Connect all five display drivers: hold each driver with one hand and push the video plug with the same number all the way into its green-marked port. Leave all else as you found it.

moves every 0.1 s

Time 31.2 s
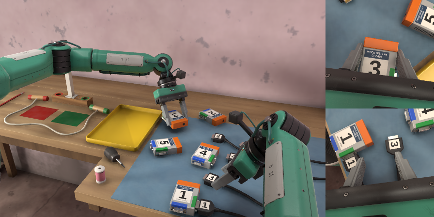C527 R533627387451582530553500585057e527592283 L513631466526582449410500456060e406579488

L496478488500490500500
L494485483500486500500
L493490479500483500500
L492493477500481500500
L493493477499481500500e484490503
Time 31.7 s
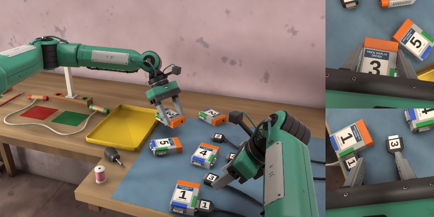C527 R533627386451582530553500585057e527592282 L510626457540582459427501431060e396575490

L493493477499481500500e488490502
L493494478500481500500
L492495477500481500500
L492496477500481500500
L492497477500481501500
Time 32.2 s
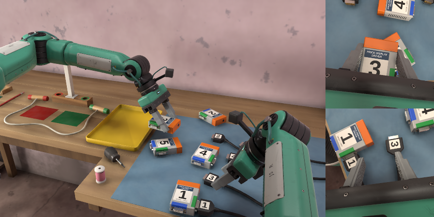C527 R533627386451582530553500585057e528592283 L506624445552582475456501410060e390571491

L493497478499481501500
L493498478499481500500
L493499477500481500500
L492500477500481501500
L493501478500481501500
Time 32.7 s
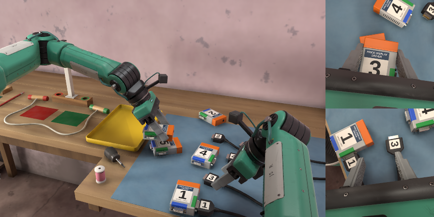C527 R533627386451582530553500585057e528592283 L502623434557582494490500401060e394571490

L493502477500480500500
L492502477500480500500
L492503477500480500500
L493504478500481500500e535504491
L493505477500481501500
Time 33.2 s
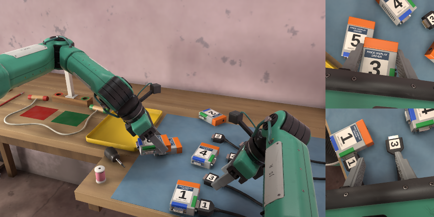C527 R533627386451582530553500585057e528592283 L499626422556582515526500403060e408574487

L493507478500481501500
L493509479500482500500
L493508481500484500500
L494506485500487500500
L496507489500491501500
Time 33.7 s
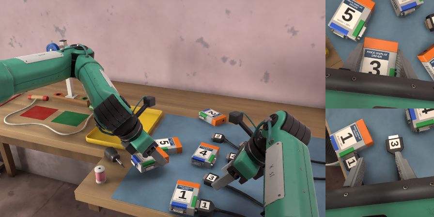C527 R533627386451582530553500585057e527592283 L495630413549582530552500415060e426579480

L498513493500495501500
L499518497
L499516500e501508497
L499510500e500503499
L499505499
